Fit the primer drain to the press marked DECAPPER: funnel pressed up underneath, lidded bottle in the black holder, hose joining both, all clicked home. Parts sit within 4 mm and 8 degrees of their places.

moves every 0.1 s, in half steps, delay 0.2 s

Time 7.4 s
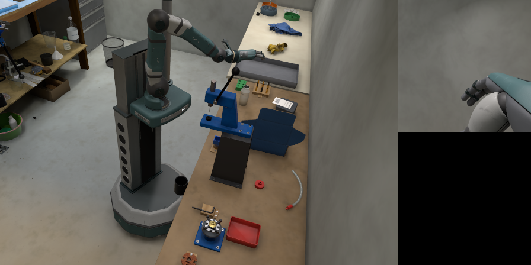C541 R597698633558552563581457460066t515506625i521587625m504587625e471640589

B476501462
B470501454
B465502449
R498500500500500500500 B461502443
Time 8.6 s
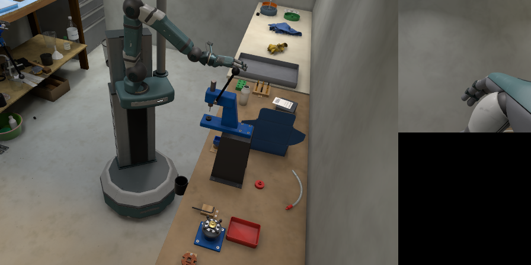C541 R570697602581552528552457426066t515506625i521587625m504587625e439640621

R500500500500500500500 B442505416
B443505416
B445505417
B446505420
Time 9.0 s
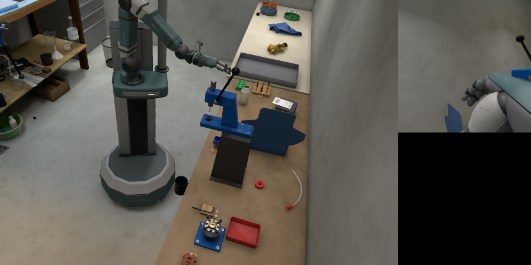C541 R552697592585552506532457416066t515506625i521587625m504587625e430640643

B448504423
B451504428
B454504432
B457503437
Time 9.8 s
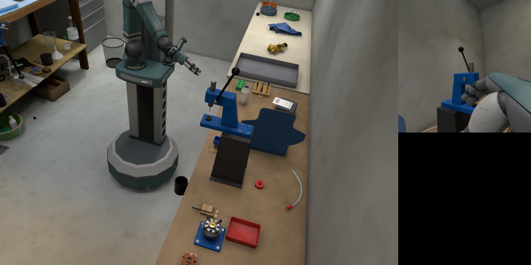C541 R517697587580552471495457410066t515506625i521587625m504587625e427640685

R500500502 B481501474
R500500500 B486501481
B492501488
R502500500
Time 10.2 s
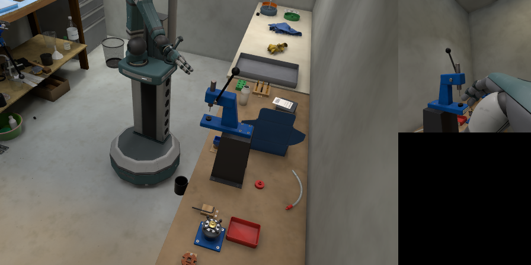C541 R510697588577552463486457411066t515506625i521587625m504587625e430640695

hold
R500500500500500500500
hold
hold
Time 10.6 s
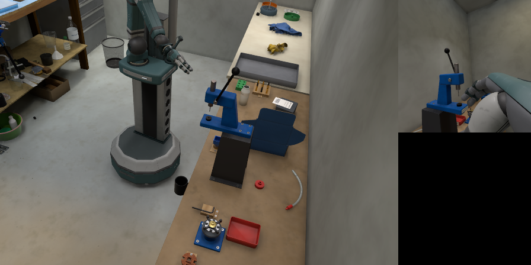C541 R509698589577552463485457411066t515506625i521587625m504587625e430640697

hold
hold
hold
R500504500 B500500500
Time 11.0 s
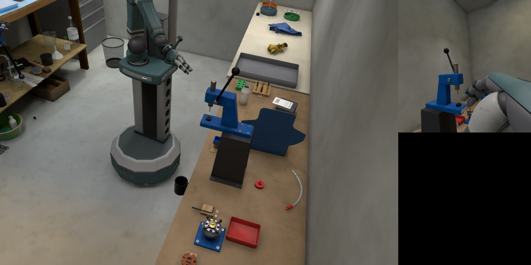C541 R509698588577552462485457411066t515506625i521587625m504587625e430640697

R505522493501500494500
R509546486503502487500
R515574476506502480500
R516592472507504476500
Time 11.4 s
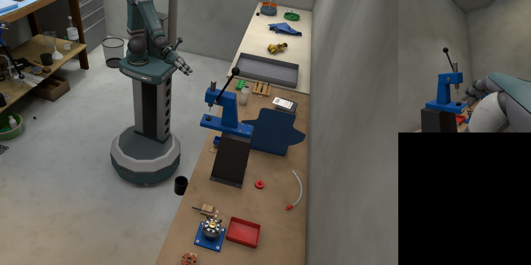C541 R509700588578550462483458411066t515506625i521587625m504587625e431640696

R518602469506504472500
R520602469506502472500
R520602469506502472500
R520604469508502472500
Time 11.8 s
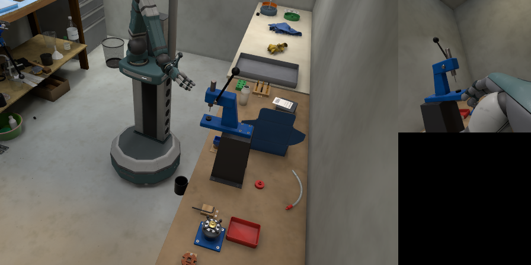C541 R513719582585537462475466409066t515506625i521587625m504587625e442644678

R520604469508502472500
R520604469506500472500
R518602469506500472500
R518602469506500472500
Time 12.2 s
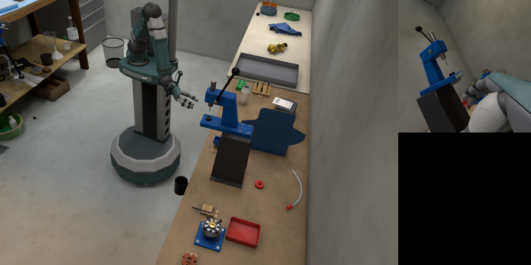C541 R518740575591521463468477408066t515506625i521587625m504587625e457657655

R520604469508500472500
R519604467508498472500
R519604467508498472500
R521600468506498472500
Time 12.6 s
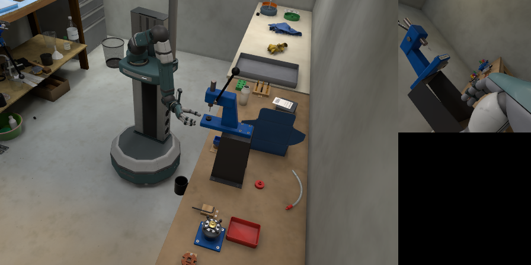C541 R523761569593504465465488407066t515506625i521587625m504587625e468678638

R536582469505496478500
R553562469505494485500
R554532475504494491500
R545510483502494498500
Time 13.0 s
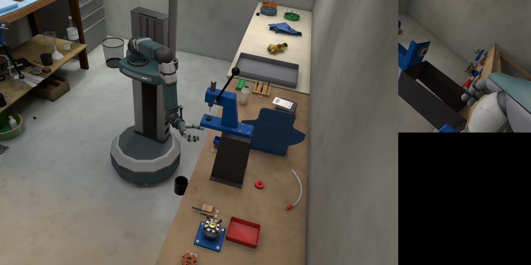C541 R529779562594488467467498406066t515506625i521587625m504587625e475703629

R524498490
hold
hold
R500498500
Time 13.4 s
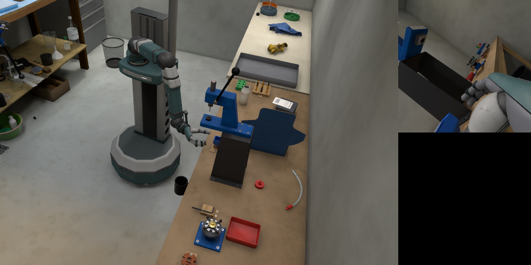C541 R537782560594486470470500405066t515506625i521587625m504587625e478710629

R504498499
R522500491500498500500
R543502484500496500500
R554500484500494500500
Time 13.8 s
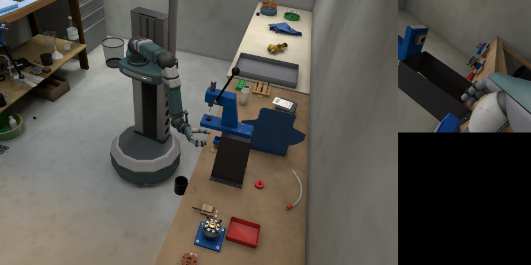C541 R538782559594486470470500405066t515506625i521587625m504587625e478710629

R548500485
R539500489500496500500
R531500491
hold
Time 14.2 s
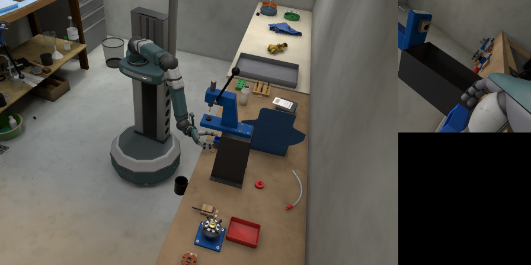C541 R548782556595486474473500404066t515506625i521587625m504587625e481714630

R504498499
hold
hold
Rt500504500i500495500m500495500
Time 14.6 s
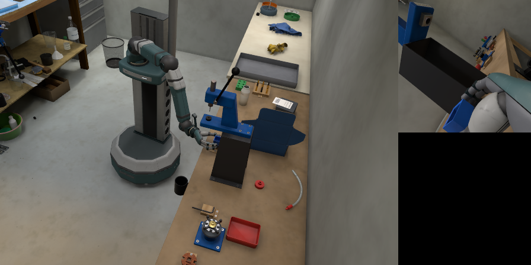C541 R551782555596486475474500403066t515506625i521587625m504587625e482716631

hold
R500500500500500500500t500504500i500495500m500495500
Rt500504500i500495500m500495500
Rt500504500i500495500m500495500
Rt500504500i500495500m500495500
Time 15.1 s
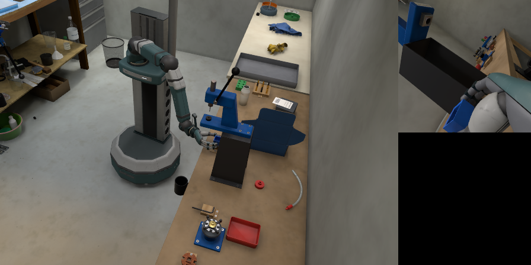C541 R552782555596486475474500403058t515510625i521582625m504583625e482716631

Rt500504500i500495500m500495500
Rt500504500i500495500m500495500
Rt500504500i500495500m500495500
Rt500504500i500495500m500495500
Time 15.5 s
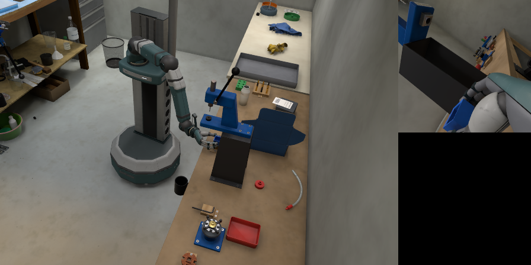C541 R552782555596486475474500403047t515514625i521576625m504577625e482716631

Rt500505500i500495500m500495500
Rt499500500i500497500m500499500
Rt501516497i500490498m500495498
Rt503533490i499481494m500490496
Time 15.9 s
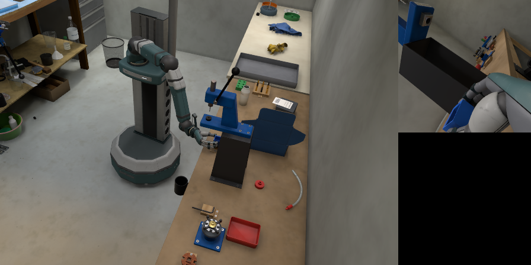C541 R552782555596486475474500403039t515517625i521571626m504571626e482716631

Rt505544483i499473490m500485495
Rm500486495
Rt504543483i499471489m501483494
hold
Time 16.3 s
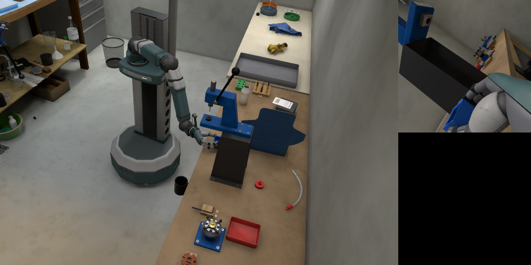C541 R552782555596486475474500403035t515520624i521570625m504571625e482716631

hold
R500480500
R500456500
R505432505
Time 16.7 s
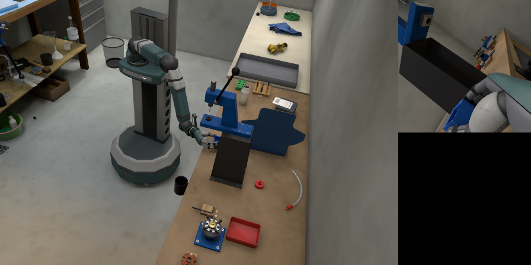C541 R552782555596486475474500403035t515520624i519570625m504570625e482716631

R515418513500496500500
R529410520500494500500
R537410526500492500500
R540414530500492500500
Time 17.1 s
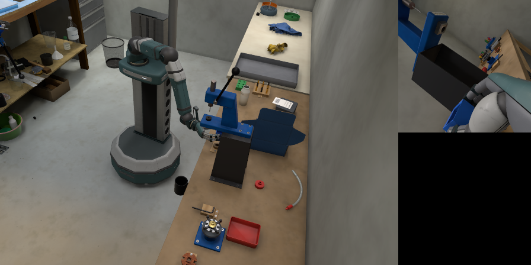C541 R554767557596486476476500403035t515520624i519570625m504570625e482705633

R537420528500492500500
R530436524500494500500
R520456516500496500500
R512478508
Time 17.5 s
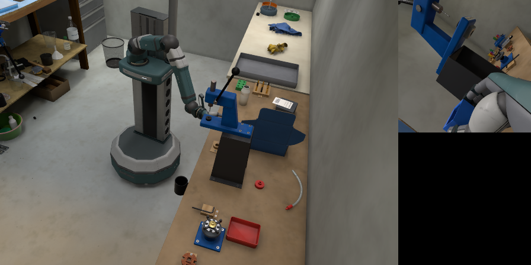C541 R561750562597486481481500402035t515520624i519570625m504570625e482691639

hold
hold
hold
B501500500
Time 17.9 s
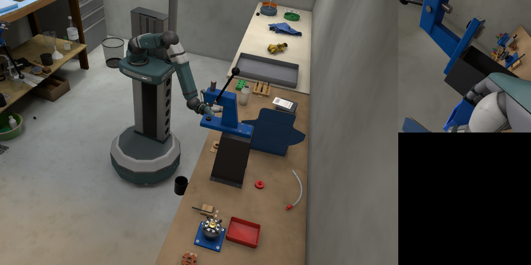C541 R563746564597486482482500402035t515520624i519570625m504570625e481687641

B509500496
B523500488
R497500497 B539499479
R495502495 B550499472
R498500498 B556498471
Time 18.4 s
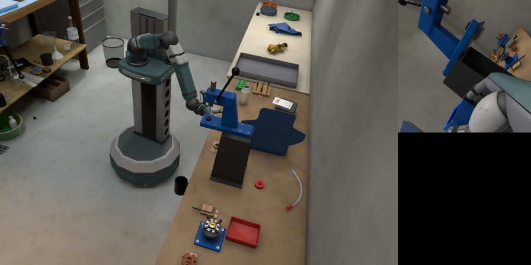C541 R561746560597486482481500402035t515520624i519570625m504570625e479687637

B555498472
B548499476
B536499484
R503498505 B519500491
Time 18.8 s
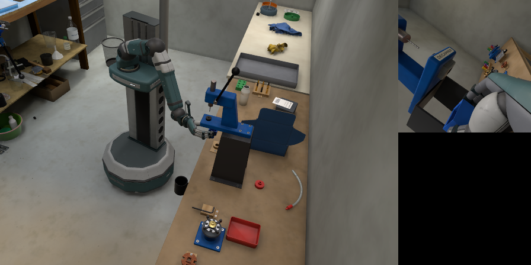C541 R537746530595486473473500404035t515520624i519570625m504570625e463687615

R501498504500500500500
hold
R500498502
hold
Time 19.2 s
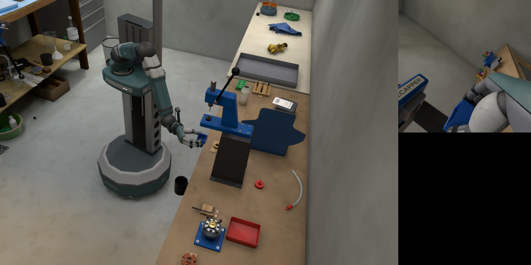C541 R526746518594486470470500405035t515520624i519570625m504570625e455687605

hold
hold
R508482506500498500500
R517466512500496500500
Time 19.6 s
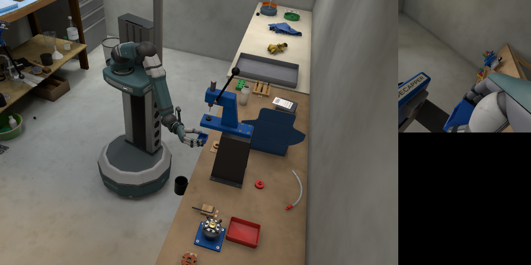C541 R527746519595486471470500405035t515520624i519570625m504570625e455687606

R521458518500496500500
R516464515t503543483m500484495
R510478508500498500500
R505492503
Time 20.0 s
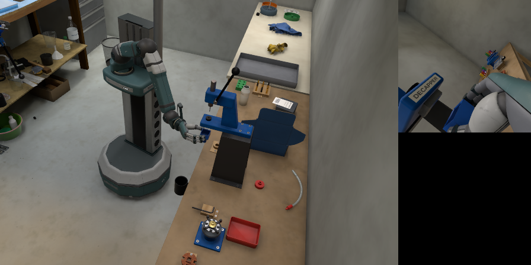C541 R530741521595486472472500404035t515520624i519570625m504570625e455683608

hold
hold
hold
hold
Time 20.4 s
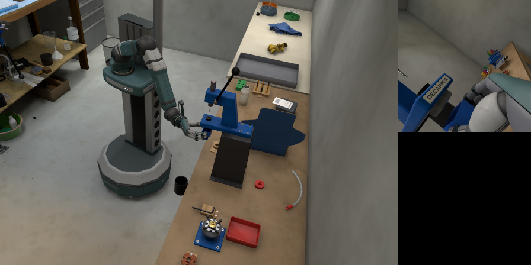C541 R531738522595486473473500404035t514520624i519570625m503570626e455681609

R500486500498500498500
R500474498496500499500
R500470498
R498476500498500500500
R498480500
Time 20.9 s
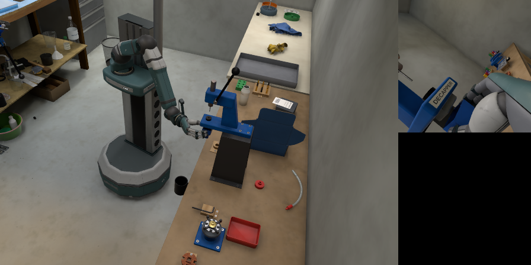C541 R531734522595485473473499404035t514520624i519570625m503570626e455680610

R500482500
R500488500
hold
hold
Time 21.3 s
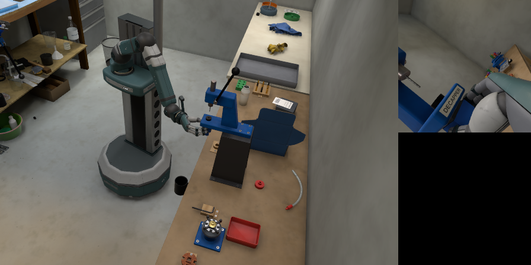C541 R531730522595485473473498404035t514520624i519570625m503570626e454678611

hold
R500492500504500499500
R500484500507500496500
R500480502507498496500
R500476500507498496500
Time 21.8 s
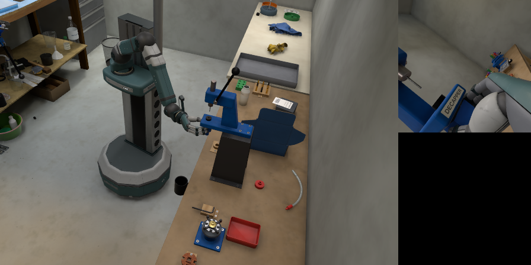C541 R531730522595485473473499404035t514520624i519570625m503570626e453677612

hold
R500480502500500498500
hold
hold
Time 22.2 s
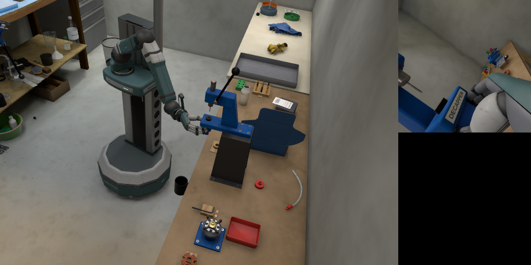C541 R531729522595486473473506404035t509521624i518569625m503571626e452674613

R502480500500500498500
R502476500502500498500
R502474502502500498500
R502472502499500496500
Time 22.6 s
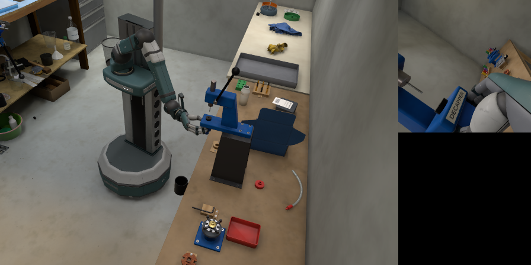C541 R531728522595486473474507404035t509521624i518569625m503571626e452674614

hold
R502472502497500497500
hold
hold
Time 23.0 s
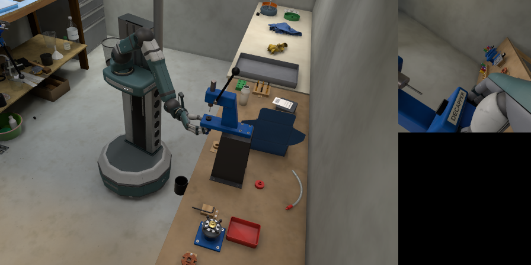C541 R531728522595486473474510404035t507521624i517569625m503571626e452673614

R502484500487500499500
R502494500482502500500
R502502500482502502500
R502506498484502504500
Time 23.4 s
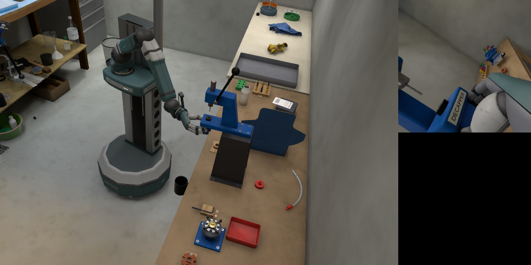C541 R531728522595486473474508404035t507521624i517569625m503571626e452673614

R502506498
hold
R502502500498500500500
Rt504543482m501485494
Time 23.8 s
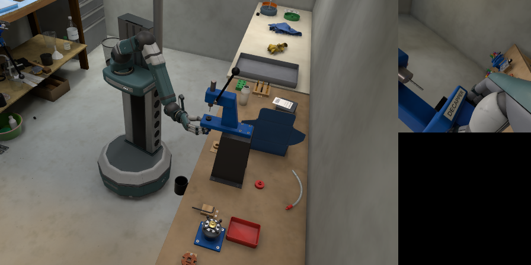C541 R531729522595485473473499404035t513520624i518569625m504570626e453676612

hold
R500500500500500500500
Rt503543483
hold
hold
Rt502543483
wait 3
Rt501541484
Rt499521495i501486497m500493498
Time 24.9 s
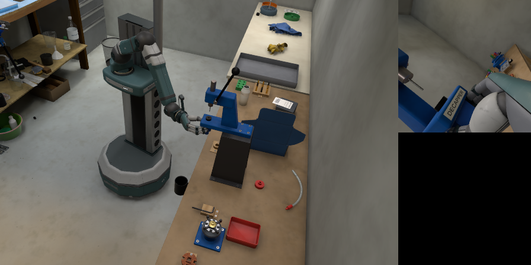C541 R531729522595485473473499404035t513520624i518570625m504570626e453676612

Rt500499500i500501500m500501500
Rt500498500i500502500m500502500
R500500500t500496500i500504500m500504500
Rt501490500i500511500m500511500
Rt502489499i502515499m500512499
Rt502494500i502515499m500508499
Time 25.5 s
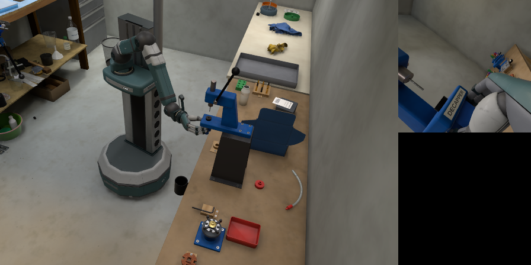C541 R531729522595485473473498404042t513517624i518573626m504574626e453676612

Rt501499500i503510499
Ri503503500
Rt500502500i501496500
Rt500501500i500494501
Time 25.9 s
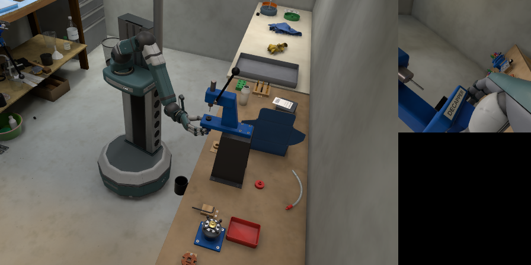C541 R531729522595485473473498404063t515509624i521590625m504584625e453677612

hold
Ri500496500
hold
Ri500496500
R485504506500502500500
R461512511500504500500
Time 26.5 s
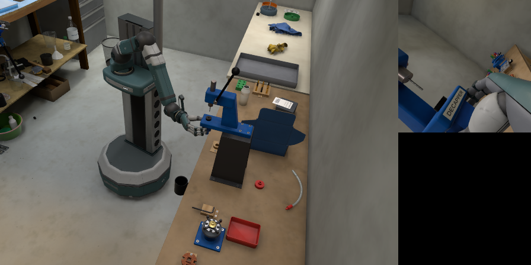C541 R531729522595485473473498404060t515510624i521585625m504584625e453677612

R439520518499508506500
R423530522497510515500i500501500
R435532521495510524500
R460530513495508532500
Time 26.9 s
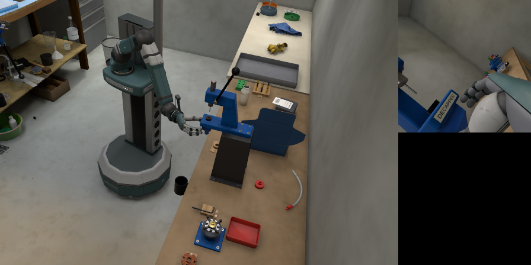C541 R524732524595486471470498405058t515510624i521582625m504584625e451674612

R481526506496504538500
R491526504497502540500
R495522503495500540500
R496522501495500540500
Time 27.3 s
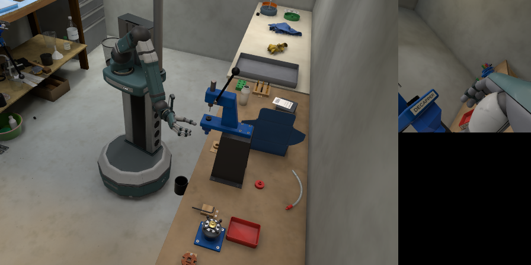C541 R514739527594506466467488407059t515510624i521583625m504584625e447670613

R500522498497498540500
R502522498497496540500
R502522500496496538500
R502522500496494538500
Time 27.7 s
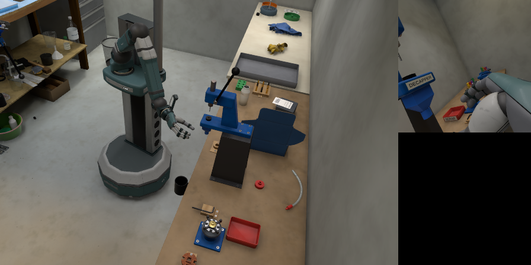C541 R513745527589531465472476407059t515510624i521583625m504584625e445668615

R502522498497492540500
R502520498497492540500
R503520497496490538500
R503520497496490536500
